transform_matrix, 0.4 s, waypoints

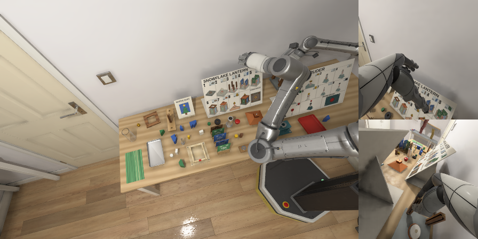R 625 -150 912, -20 7 -98, 28 96 1, 5, tips 16 35 134, 17 63 135, 7 49 68, -11 47 60. L 607 225 1258, 45 -52 -72, -82 -55 -11, 104, tips 9 10 133, 25 -112 135, 7 -113 135, -11 -113 131. Base. Camera 164 781 1853, 50 -12 -86, -46 -88 -15
right matrix: -0.938 0.284 -0.199 0.625 0.275 0.959 0.068 -0.150 0.210 0.009 -0.978 0.912; gripper: 0.005; thumb: 0.016 0.035 0.134; index: 0.017 0.063 0.135; middle: 0.007 0.049 0.068; ring: -0.011 0.047 0.060
left matrix: 0.341 -0.825 0.451 0.607 -0.647 -0.554 -0.524 0.225 0.682 -0.113 -0.722 1.258; gripper: 0.104; thumb: 0.009 0.010 0.133; index: 0.025 -0.112 0.135; middle: 0.007 -0.113 0.135; ring: -0.011 -0.113 0.131
base: 0.000 0.000 0.000

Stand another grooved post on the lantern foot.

right matrix: -0.938 0.283 -0.199 0.626 0.275 0.959 0.068 -0.150 0.210 0.009 -0.978 0.910; gripper: 0.000; thumb: 0.014 0.055 0.127; index: 0.021 0.042 0.127; ring: -0.011 0.046 0.061
left matrix: 0.340 -0.825 0.451 0.607 -0.647 -0.554 -0.524 0.224 0.682 -0.114 -0.723 1.258
